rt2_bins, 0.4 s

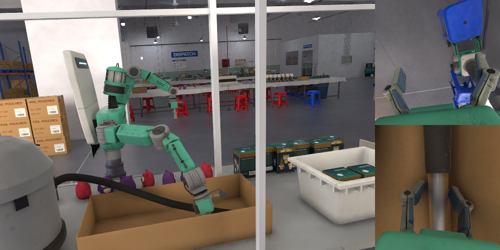R 473 -894 26, 28 -35 -89, -25 -93 28, 48. L 481 315 254, 0 0 -100, 0 -100 0, 116. Base. Camera 247 -1736 646, 16 96 -22, 98 -18 -6

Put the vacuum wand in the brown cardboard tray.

0 125 133 141 128 128 128 147 128 128 128 128 128 128 0 128 128 128
